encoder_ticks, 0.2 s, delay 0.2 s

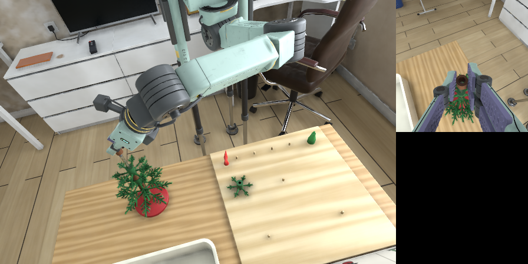R joints -16 107 81 79 38 74 55, 651 -397 310, -35 -61 -71, -87 50 0, 17. Torso joints 613. Camera 1044 -230 718, -66 5 -75, 25 96 -15
1866,3268,2972,2949,2481,2894,2676,17,613

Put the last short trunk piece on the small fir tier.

1853,3230,2996,2990,2509,2855,2687,0,613
